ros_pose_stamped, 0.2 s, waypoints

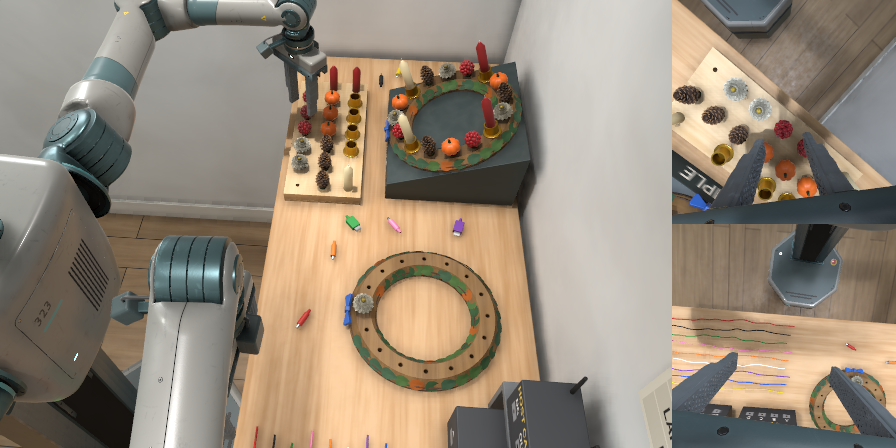R 412 -101 377, 0 0 -100, 0 100 0, 128. L 349 660 130, 0 0 -100, -80 61 0, 53. Base. Camera 578 -341 1091, -9 57 -82, 99 14 -1
right_pose: {position: {x: 0.4124, y: -0.1010, z: 0.3775}, orientation: {x: 0.000, y: -1.000, z: 0.001, w: 0.001}}
right_gripper: {position: 0.1280}
left_pose: {position: {x: 0.3487, y: 0.6596, z: 0.1301}, orientation: {x: 0.444, y: -0.896, z: 0.001, w: 0.000}}
left_gripper: {position: 0.0529}
base: {forward: 0.0000, left: 0.0000, turn_left: 0.000}

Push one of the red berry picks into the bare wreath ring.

right_pose: {position: {x: 0.4123, y: -0.1011, z: 0.3777}, orientation: {x: 0.000, y: -1.000, z: 0.000, w: 0.001}}
left_pose: {position: {x: 0.3490, y: 0.6594, z: 0.1298}, orientation: {x: 0.444, y: -0.896, z: 0.001, w: 0.001}}
base: {forward: -0.0002, left: 0.0002, turn_left: 0.000}
